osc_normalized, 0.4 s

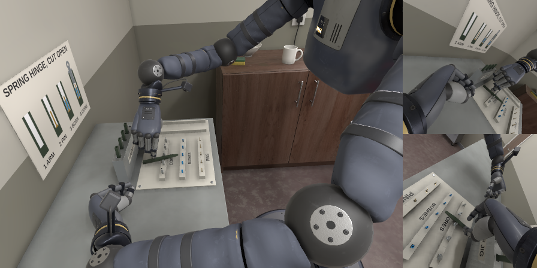R 548 -20 46, 11 0 -99, 3 100 0, 8, tips 15 31 124, 15 63 125, 7 44 74, -10 40 66, -21 39 60. L 592 139 67, -37 -86 -34, -92 40 0, 0, tips 14 -41 124, 21 -51 125, 4 -49 125, -12 -51 122, -28 -53 110. Base. Camera 436 547 499, -4 -81 -58, -100 7 -3

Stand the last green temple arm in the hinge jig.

[0.006, 0.001, -0.034, 0.000, 0.000, 0.000, 0.83, 0.000, 0.000, 0.000, 0.000, 0.000, 0.000, 0.000, 0.000, 0.000, 0.000, 0.000, 0.000, 0.000, 0.000, 0.000, 0.000, 0.000, 0.000, 0.000, 0.000, 0.000, 1.00, 0.000, 0.000, 0.000, 0.000, 0.000, 0.000, 0.000, 0.000, 0.000, 0.000, 0.000, 0.000, 0.000, 0.000, 0.000, 0.000, 0.000, 0.000]
